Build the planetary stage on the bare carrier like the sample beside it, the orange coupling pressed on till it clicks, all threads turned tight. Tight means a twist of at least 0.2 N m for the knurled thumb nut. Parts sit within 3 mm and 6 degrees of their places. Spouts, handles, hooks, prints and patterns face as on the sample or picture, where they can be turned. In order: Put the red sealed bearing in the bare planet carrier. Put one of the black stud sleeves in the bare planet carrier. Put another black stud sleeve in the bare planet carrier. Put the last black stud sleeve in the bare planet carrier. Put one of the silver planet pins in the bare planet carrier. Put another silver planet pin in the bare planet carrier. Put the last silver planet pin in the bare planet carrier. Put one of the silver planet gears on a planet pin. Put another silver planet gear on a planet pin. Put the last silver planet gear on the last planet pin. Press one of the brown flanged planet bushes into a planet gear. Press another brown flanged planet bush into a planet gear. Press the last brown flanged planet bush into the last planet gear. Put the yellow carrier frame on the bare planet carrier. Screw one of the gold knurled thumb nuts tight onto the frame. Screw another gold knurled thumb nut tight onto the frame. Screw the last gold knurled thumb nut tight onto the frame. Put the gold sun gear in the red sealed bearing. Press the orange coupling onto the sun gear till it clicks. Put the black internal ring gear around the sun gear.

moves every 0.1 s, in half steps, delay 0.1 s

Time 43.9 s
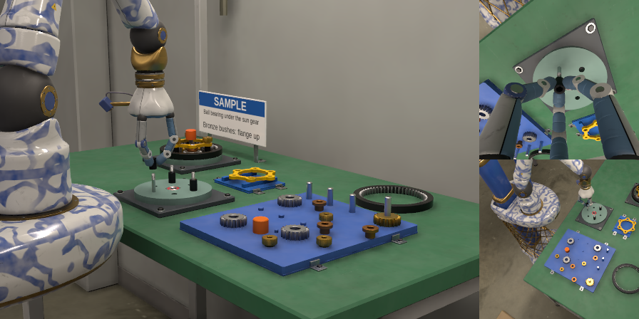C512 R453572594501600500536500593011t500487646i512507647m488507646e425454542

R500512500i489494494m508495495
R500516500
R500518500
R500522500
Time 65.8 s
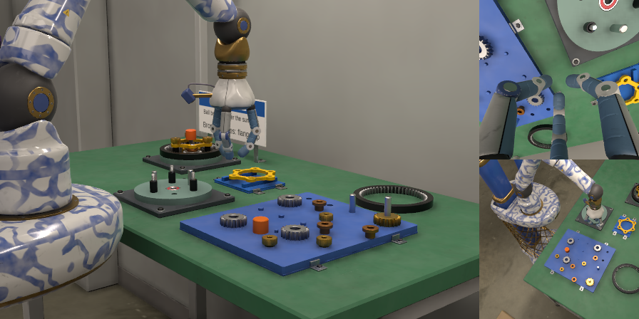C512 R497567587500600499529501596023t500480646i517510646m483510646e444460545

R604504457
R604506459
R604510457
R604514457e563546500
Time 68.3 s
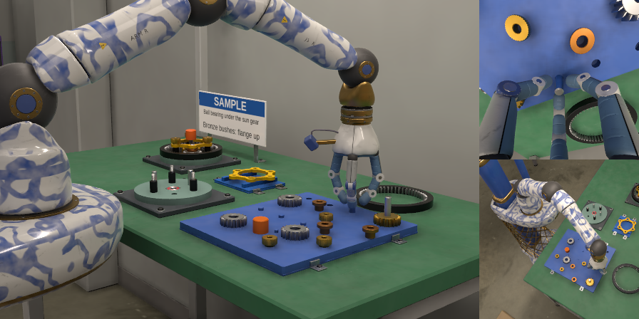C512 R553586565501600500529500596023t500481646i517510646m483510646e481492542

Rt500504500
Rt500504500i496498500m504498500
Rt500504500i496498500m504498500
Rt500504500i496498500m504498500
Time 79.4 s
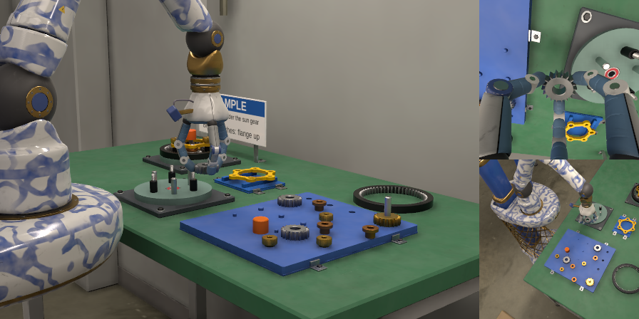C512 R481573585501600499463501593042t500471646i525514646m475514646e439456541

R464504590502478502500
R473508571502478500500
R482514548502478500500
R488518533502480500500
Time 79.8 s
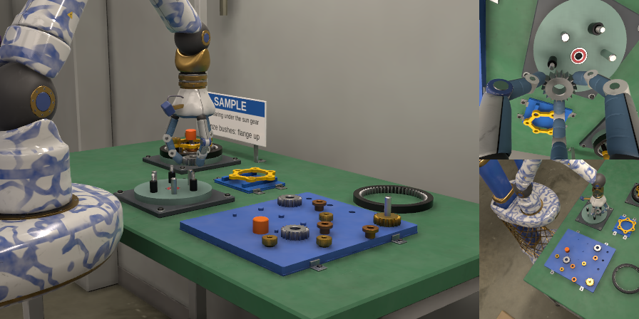C512 R473574604500600499449501586042t500471646i525514646m475514646e439461550

R494512515500488500500
hold
hold
R502498500502500500500m516489493
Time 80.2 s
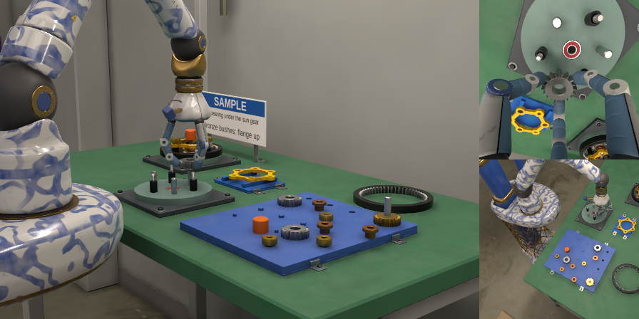C512 R472577608500600499441501581042t500471646i525514646m475514646e440463553

hold
hold
R500504500
R500508500498500500500
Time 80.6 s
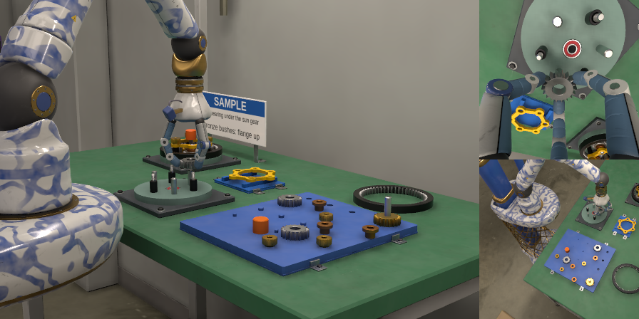C512 R472577608500600500441500581041t500471646i525514646m475514646e440463553

R500516500
R500520500
R500526500
R500528500
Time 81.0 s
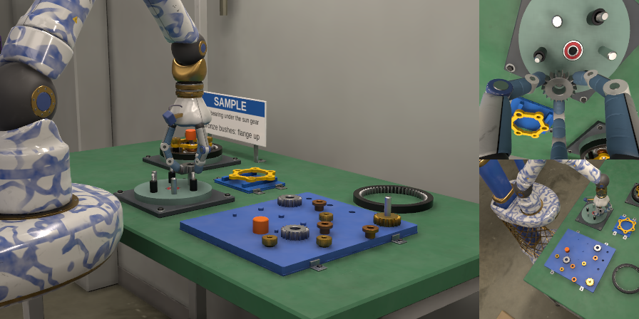C512 R472580608500600499441501581041t500471646i525514646m475514646e441465555

R500526498
R500520498
R500514500
R498510500
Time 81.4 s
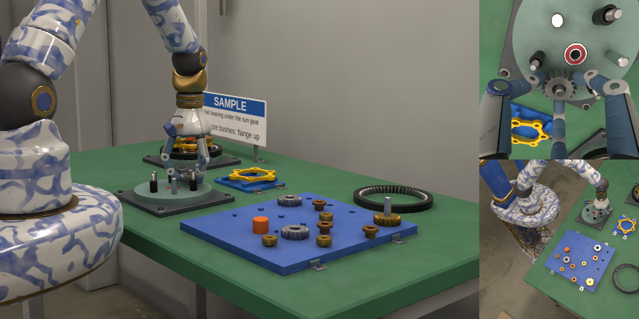C512 R472585608500600499441501581041t500471646i525514646m475514646e442467557

R500506500
hold
hold
R498500498
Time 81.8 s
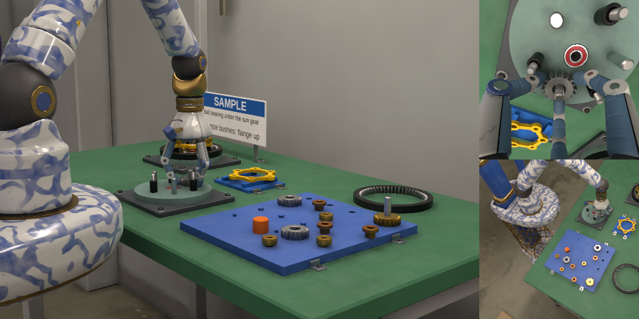C512 R472587608500600499441501581041t500471646i525514646m475514646e443468558

R497500496
hold
hold
hold
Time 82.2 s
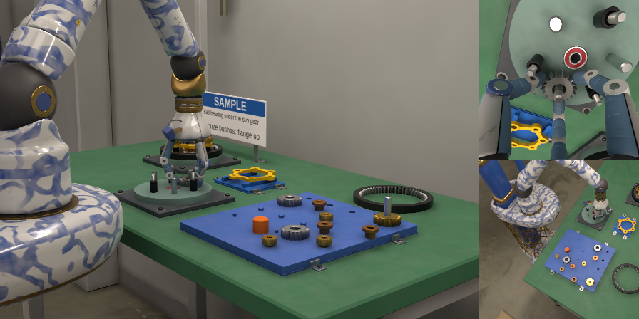C512 R471587608501600499441501581041t500471646i525514646m475514646e443468558

Rt500510496i489493495m512492495
Rt500503499i496497499m504497499
Rt500499500i501500500m499500500
Rt500499500i501501500m499501500
Rt500499500i501501500m498501500
Rt500498500i501502500m498501500
Rt500495500i504503500m494503500
Rt500495500i504503500m494504500
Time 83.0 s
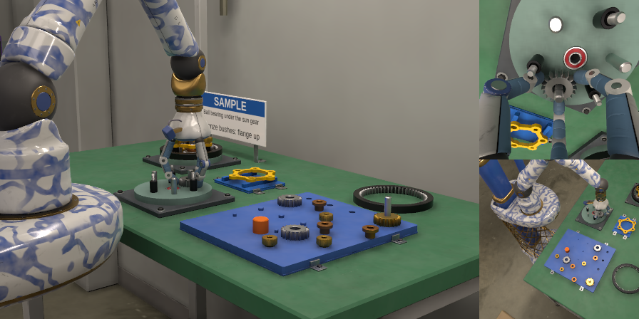C512 R471587608500600499441501581047t500468647i528516646m473515646e443468558

Rt500497500m494504500
Rm495503501
hold
hold
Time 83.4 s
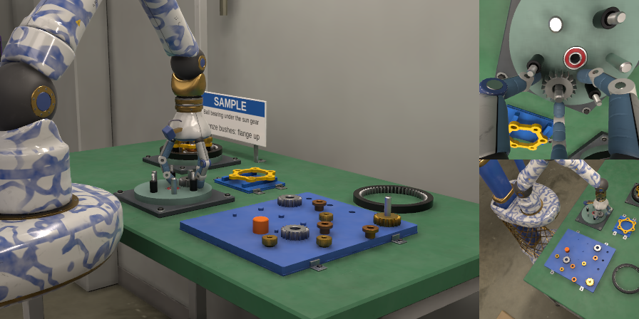C512 R471587608500600499441501581057t500464647i531518646m468519646e443468558

R502474500t500499500i501500500
R508446497
R535434480m501500500
R565442462m502499500
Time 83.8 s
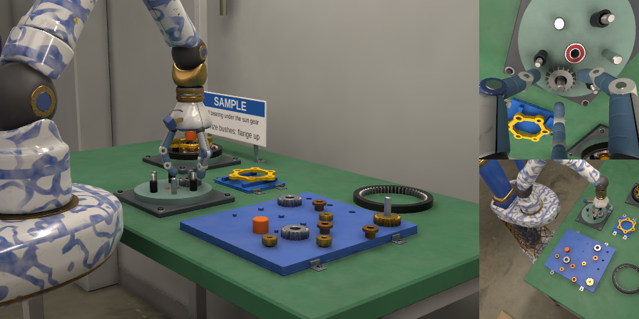C512 R474578606501600499441501581060t500463647i532518646m466520647e442464553

R587458450
R594474445
R596486444500502500500
R598496442e536510484
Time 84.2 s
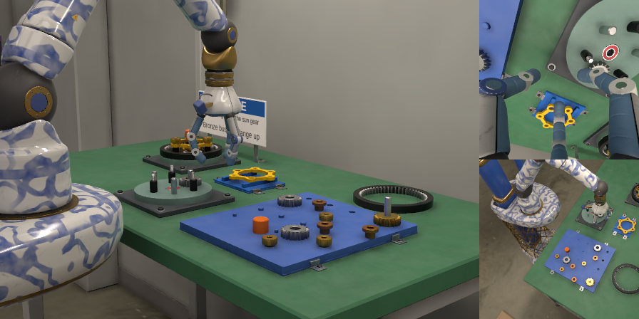C512 R490572597500600499441501581058t500463647i532518646m468519647e446463547

R598504442
R598510444
R596520446
R589532449502500498500
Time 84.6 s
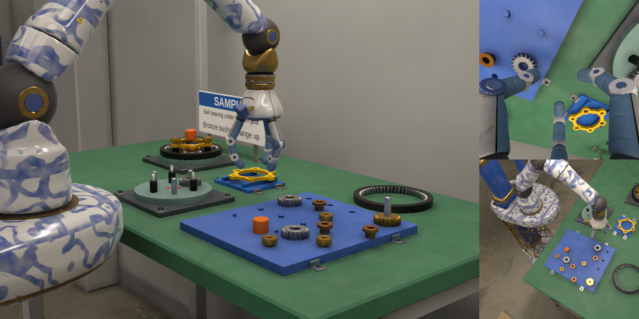C512 R511573585500600499442501581058t500463647i532518646m468519647e455466544

R566542460
R542546473
R520530488
hold
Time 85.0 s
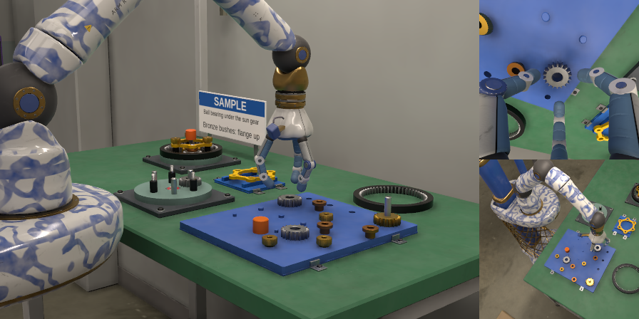C512 R523582577500600500442500581058t500463647i532518646m468519647e465473542

hold
hold
R500518502500514500500
R500534502500524500500
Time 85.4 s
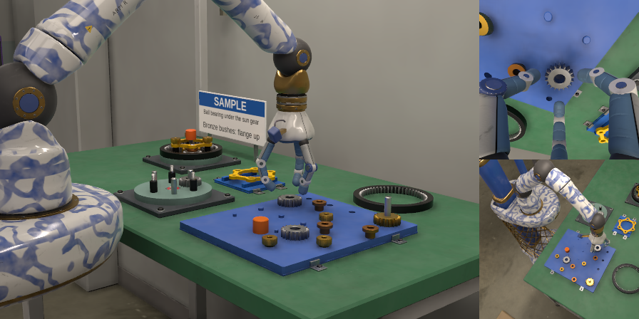C512 R524582577500600500442500582058t500463647i532518646m468519647e466473543

R500538502500528500500
R498528500500528498500
R498516498500518498500
hold
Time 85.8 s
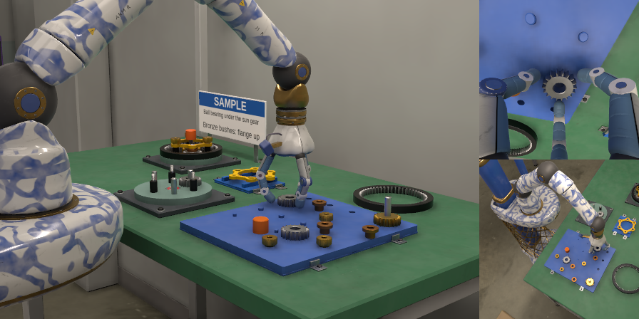C512 R523589578501600500460501592058t500463647i532518646m468519647e467476545

hold
Rt500503500i498499500m503498500
Rt500505500i496498500m505497500
Rt500505500
Rt500505500i496498500m505497500
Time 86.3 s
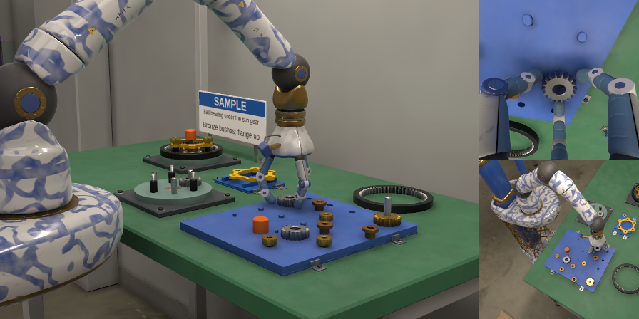C512 R523589578501600500460500592052t500466647i530517646m471517647e467476546

Rt500505500i496498500m505497500
Rt500505500i496498500m505497500
Rt500499500i496498500m501499500
Rt500505498i495497498m507496497
Rt500510496i489493495m513492494
Rt500515495i484491493m518490492
